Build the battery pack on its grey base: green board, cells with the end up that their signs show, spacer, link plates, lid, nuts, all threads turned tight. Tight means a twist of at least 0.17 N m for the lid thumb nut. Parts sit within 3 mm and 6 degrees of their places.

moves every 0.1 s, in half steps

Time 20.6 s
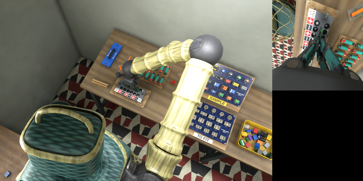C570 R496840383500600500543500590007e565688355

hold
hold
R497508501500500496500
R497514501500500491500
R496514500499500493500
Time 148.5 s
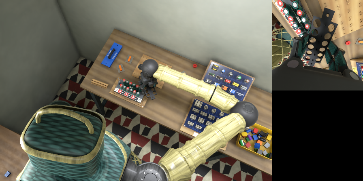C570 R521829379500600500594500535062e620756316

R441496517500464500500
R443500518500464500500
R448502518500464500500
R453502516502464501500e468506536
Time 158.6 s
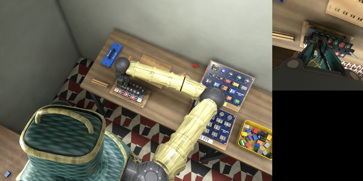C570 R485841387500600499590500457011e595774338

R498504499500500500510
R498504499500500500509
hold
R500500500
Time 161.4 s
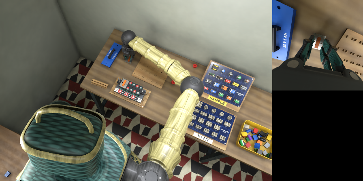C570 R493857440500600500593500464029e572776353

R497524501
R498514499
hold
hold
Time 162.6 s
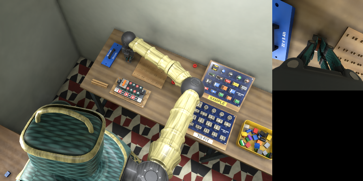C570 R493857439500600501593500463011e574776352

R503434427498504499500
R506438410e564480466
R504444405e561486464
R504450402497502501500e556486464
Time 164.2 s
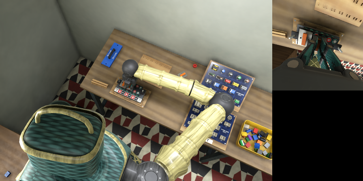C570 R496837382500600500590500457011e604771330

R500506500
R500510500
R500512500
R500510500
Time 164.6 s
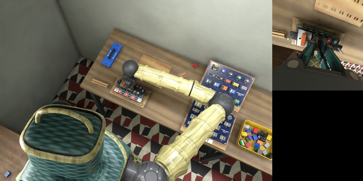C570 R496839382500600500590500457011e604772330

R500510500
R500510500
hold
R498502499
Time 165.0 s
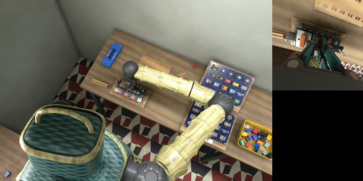C570 R496841382500600500590500457011e604773330

hold
hold
R500502500500500500510
R500502500500500500509
hold
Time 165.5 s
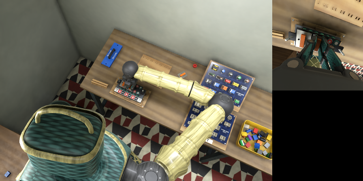C570 R496841382500600500590500457020e604773330

hold
R500498500
R504482502
R513468506500502500500
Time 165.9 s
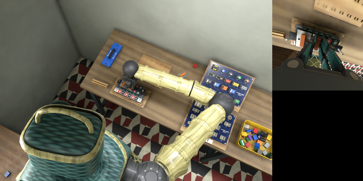C570 R496840383500600500590500457021e604772330

R542468515500508500500e524482482
R572478525500514500514e539484463
R591490531500520500500e543486454
R597498534500522500500e542486453
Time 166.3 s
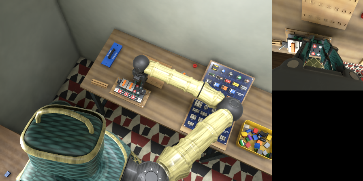C570 R512835388500600500585500447035e611768323

R595506533498522499500e538490456
R595508533500520500500e532490460
R597510534501520498500e529494461
R597510534501520498500
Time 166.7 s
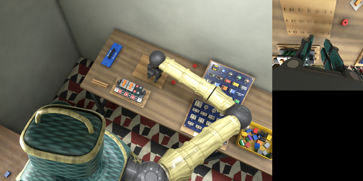C570 R533837396500600500575500434035e619766314

R593514532500520500500
R595516533500518500500
R597518534501518498500
R592518534501520498500e514502475
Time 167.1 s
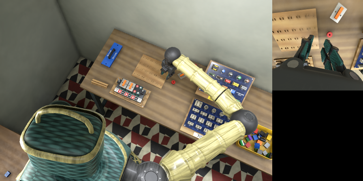C570 R551840402500600500567500425035e624764307

R592522534501522498500e510508478
R591526531501522498500e508506482
R589530531503522499500e506504487
R581532529503518499500e502508490
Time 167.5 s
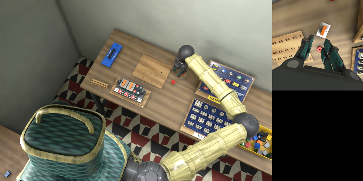C570 R574846410500600500552500414035e625766304

R559532521501510498500
R532528513
R511518505
hold
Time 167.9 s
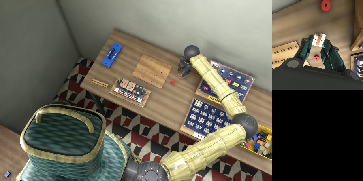C570 R581851412500600500550500413035e625768303

hold
R500498500
hold
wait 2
R500498500
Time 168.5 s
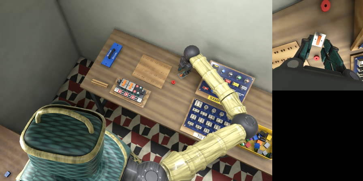C570 R581851412501600500550500413035e625767303

hold
hold
hold
R501516498
R502530496499500502494
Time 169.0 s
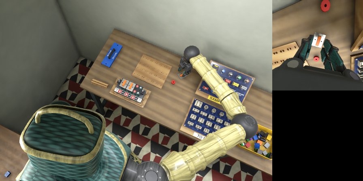C570 R581854412500600500550500413035e625768303

R502536496
R501530498
R499528497
R499524497
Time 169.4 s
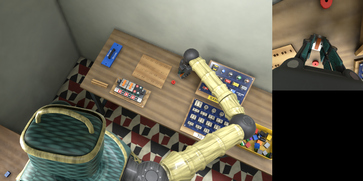C570 R581860412500600500550500413029e624770303

R500514500
hold
hold
R498498499501500498472
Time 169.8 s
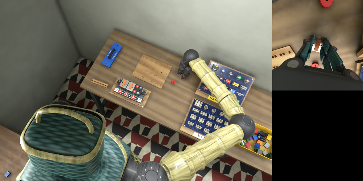C570 R582861412500600500550500413028e624771303

hold
hold
hold
R497496501
R492478498e504496497
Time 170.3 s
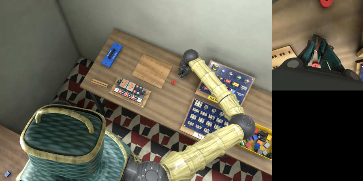C570 R581861412500600500550500413011e624771303

R481458493e508490493
R460444481500494500500e511482492
R437438470499488502500e510480493
R423438466499486502500
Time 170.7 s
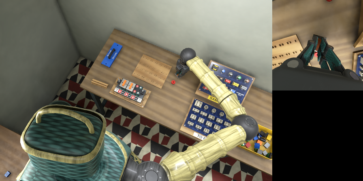C570 R573850408500600501553501415011e626768302

R418442464498484499500
R416448463498482499500
R414452462499482502500
R412456461499482502500e493494515
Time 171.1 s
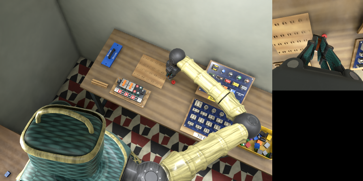C570 R556839400500600501563501423011e626764303

R412458461497484501500e488500521
R409462462497484501500
R408464461500484500500
R407468459500482500500
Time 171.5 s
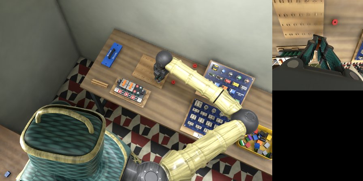C570 R539831393500600500571500430011e623763308

R407474459499482502500
R407486459497480501500e472508540
R407498459498478499500e467518542
R414520462500476500500
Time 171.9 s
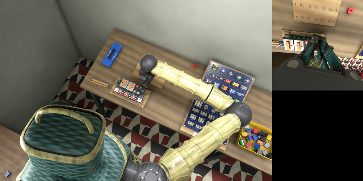C570 R516827382500600500582500443011e617764317

R428540469499476502500
R456548480499480502500
R482542492500486500500
R495524497500492500500
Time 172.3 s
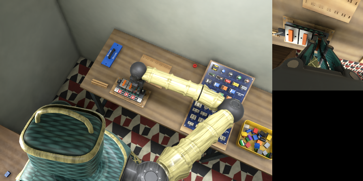C570 R506836378500600500590500456011e612769322

hold
hold
hold
R500504500
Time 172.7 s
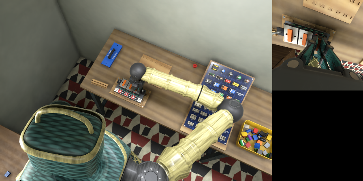C570 R506837378500600500590500457011e612769322

R502510501
R500512500
R500510500
R499510497e500512496
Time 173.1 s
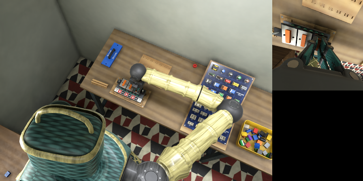C570 R506839378500600500590500457011e612770322

R501510498
R500506500
hold
hold
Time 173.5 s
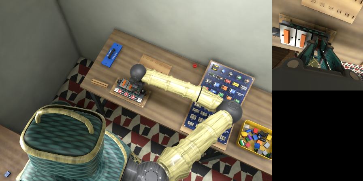C570 R506841378500600500590500457011e612771321

R498502499499500502510
R498502499499500502509
R500502500
hold
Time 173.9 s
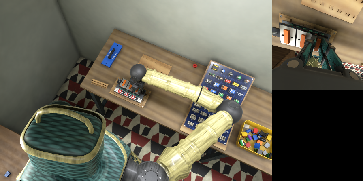C570 R506841378500600500590500457021e612771321

R499496502
R496482503
R493466510
R476466537
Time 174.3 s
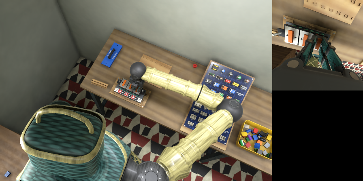C570 R506837379500600500590500457021e612769322

R456476566500502500524e451496557
R443490584e436504567
R443498588e431502567
R445500589e431502563
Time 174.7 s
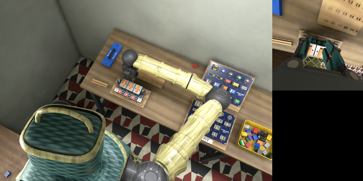C570 R494834397500600499590500456045e600769336

R445504589e428504559
R441508589503502499500e425504558
R441510589e421502556
R443512588e422504550
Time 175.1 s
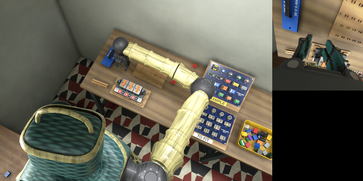C570 R483836414500600499589500455045e583770348

R443514590
R443518588
R443518588502502501500
R445520585
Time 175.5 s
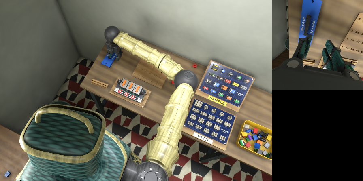C570 R469839436500600499589500454045e564770359

R449522582
R462524564
R473522543
R488514521
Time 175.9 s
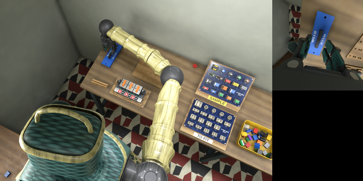C570 R461844448500600499589500454045e548770364

R497506505
hold
hold
R504518500e500516496
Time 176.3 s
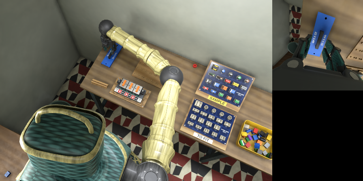C570 R461844448500600500589500454045e547771365

R508536497501500498485
R508542497
R505534498
R501530498
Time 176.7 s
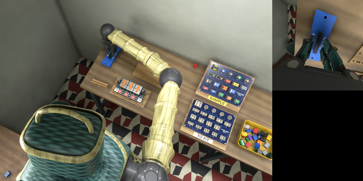C570 R463853448500600500589500454030e546775363

R498524499
R500516500
hold
hold
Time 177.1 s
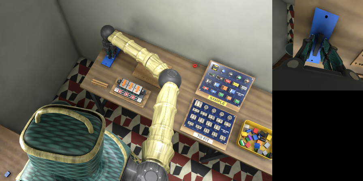C570 R463856448500600500589500454030e546777363

R500498500500500500470
hold
hold
hold
R500496500
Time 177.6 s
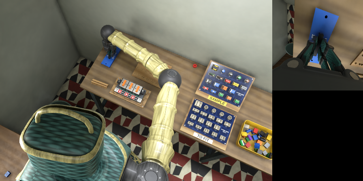C570 R463856448500600500589500454013e545777363

R499480497500494500500
R502460496500486500500
R505442489500474500500
R510434478500466500500
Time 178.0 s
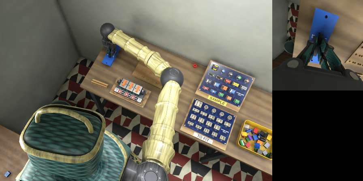C570 R463848447500600501593500464013e549772364

R518436466499462502500
R527440457499460502500e559476488
R531446448498460499500
R532450440498462499500
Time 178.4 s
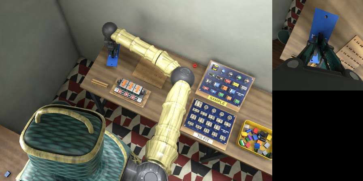C570 R467837440500600501599500489013e561766361

R536456433497460501500
R540460428497460501500
R544466425498460499500
R543472421498462499500e570484464
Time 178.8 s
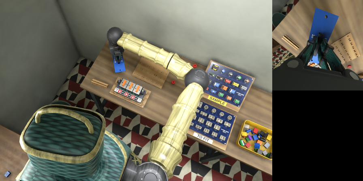C570 R477827423500600502598500522013e577760355

R543476421498462499500e566488462
R543480421496460498500e562488462
R542484425496460500500
R541490426497460501500
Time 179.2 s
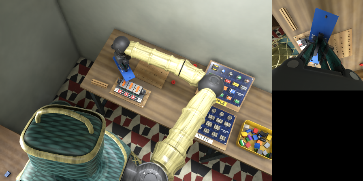C570 R486822406500600501587500549013e591757347

R538496432498462499500
R536500437498462499500
R531504444498460499500
R526508453498460499500e534498470
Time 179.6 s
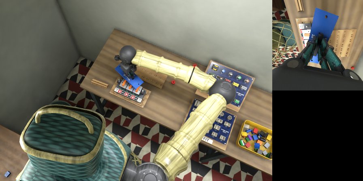C570 R494822393500600501569499572013e601754339

R522512462498462499500e525506474
R514514474498464499500
R507514485500470500500
R503510495500480500500
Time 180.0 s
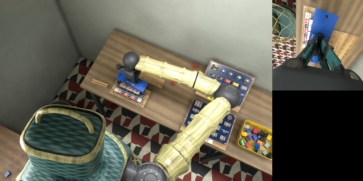C570 R497824387500600500550499587013e605755334

R501506498500490500500
hold
hold
hold
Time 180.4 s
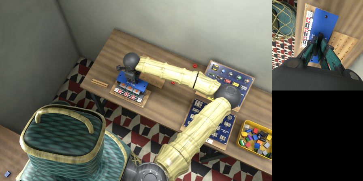C570 R497826386500600501544499590013e606755334

R491502487
R485508475
R487510481
R494510493
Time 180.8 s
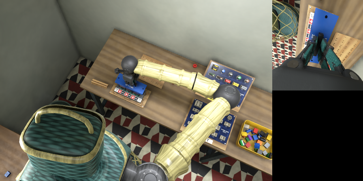C570 R495827383500600501544499590013e605756334

R498514499
R500516500
R498522499e499518497
R498528499e497524496
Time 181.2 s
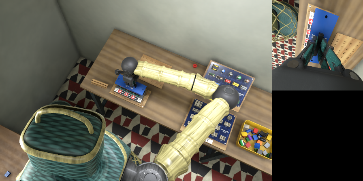C570 R495832383500600501544499590013e605758334

R500530500
R500524500499500502500
R499516497
hold
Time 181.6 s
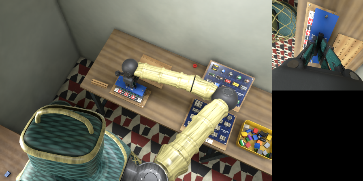C570 R495835383500600501544500590013e604761334

hold
hold
R498504499500500500511
hold
hold
